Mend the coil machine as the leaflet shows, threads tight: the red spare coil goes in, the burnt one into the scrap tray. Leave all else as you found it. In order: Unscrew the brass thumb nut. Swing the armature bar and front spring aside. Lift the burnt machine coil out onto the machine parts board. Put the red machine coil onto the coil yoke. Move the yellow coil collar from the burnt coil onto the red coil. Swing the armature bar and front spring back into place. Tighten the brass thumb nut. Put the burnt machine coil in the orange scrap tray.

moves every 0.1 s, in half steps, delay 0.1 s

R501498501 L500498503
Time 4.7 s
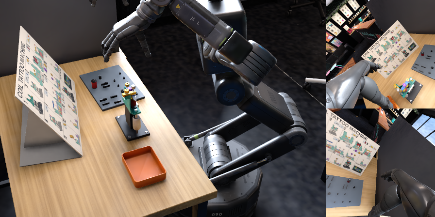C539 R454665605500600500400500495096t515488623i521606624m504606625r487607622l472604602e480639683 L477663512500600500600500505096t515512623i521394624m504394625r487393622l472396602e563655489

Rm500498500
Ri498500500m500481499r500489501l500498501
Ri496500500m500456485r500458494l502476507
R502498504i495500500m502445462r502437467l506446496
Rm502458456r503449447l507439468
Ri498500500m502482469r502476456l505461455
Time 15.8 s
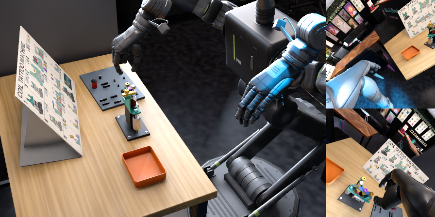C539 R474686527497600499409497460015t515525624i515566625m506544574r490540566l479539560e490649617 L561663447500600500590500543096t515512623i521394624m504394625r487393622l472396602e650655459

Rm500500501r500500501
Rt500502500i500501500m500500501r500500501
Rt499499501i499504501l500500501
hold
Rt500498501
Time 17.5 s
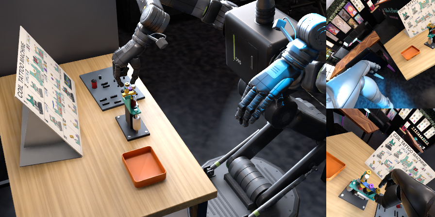C539 R473699528500600500408500460010t515529624i515565625m506544574r490540566l479539560e488654617 L561663447500600500590500543096t515512623i521394624m504394625r487393622l472396602e650655459

Rt500505500i500495500
hold
Ri501495500
Ri500497499
Rt501508498i502492498m500500498r500500498l500500499
Rt501514495i502486495m500500497r500500497l501500497
Rt502516494i503484494m500500497r500500497
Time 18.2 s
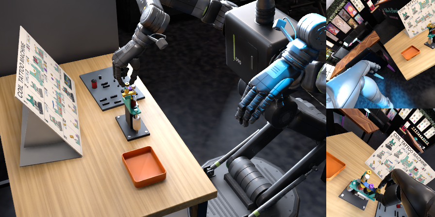C539 R473699528500600500408500460003t515534624i516560625m506544574r490540566l479539560e488654617 L561663447500600500590500543096t515512623i521394624m504394625r487393622l472396602e650655459

Rt502516494i503484494m500500497r500500497l501501497
Ri503484494m500500497r500500497l501500497
Rm500500497r500500497l500500498
Rm500500497r500500497l500500498
hold
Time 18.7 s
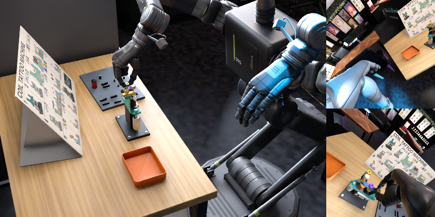C539 R473699528500600500408500460001t515535624i517558625m506544568r490540560l479539554e488654617 L561663447500600500590500543096t515512623i521394624m504394625r487393622l472396602e650655459

Rt502511497i501489496m500500497r500501497l500501498
R500498503500494500500t502506498i500494498m500500497l500501498
R500498503501470499500m500500497
R500498503501444499500t502507498m500501498r499501499l500501499
R500498503500426500500
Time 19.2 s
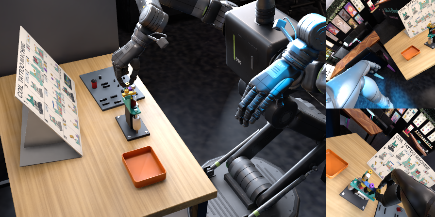C539 R473699527500600501413500450002t515534624i516559625m507544564r490541557l478541552e487655618 L561663447500600500590500543096t515512623i521394624m504394625r487393622l472396602e650655459

R502498504499420501500e486536544
R502498504499420499500r500502499
R501496501499426499500
R501498501499450499500
R500498503499476501500t498506499i501492498
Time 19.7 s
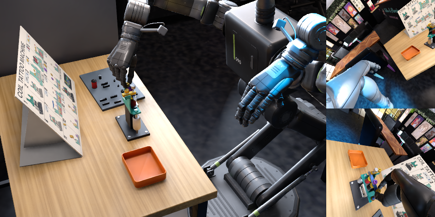C539 R473699528500600501458501409002t517535624i516559625m507545563r490543556l478541552e484664627 L561663447500600500590500543096t515512623i521394624m504394625r487393622l472396602e650655459

hold
hold
hold
Lt505497501i500497499m500499500
Lt534476501i501487494m500492499r500497499
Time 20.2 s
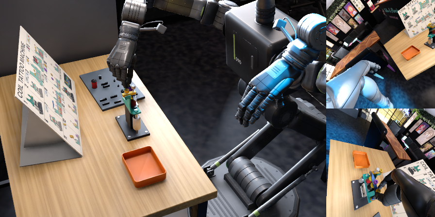C539 R473699528500600500463500407002t517535624i516559625m507545563r490543556l478541552e483666628 L561663447500600500590500543096t515512623i521394624m504394625r487393622l472396602e650655459

Lt557446489i503478488m500478495r499488496l498496497
Lt553420469i505468477m500465486r497476488l494493495
Lt516412454i504474479m500468484r496473484l491487489
Lt485433461i503485486m500480486r497481487l490484486
Lm500490491r498488490l494489489
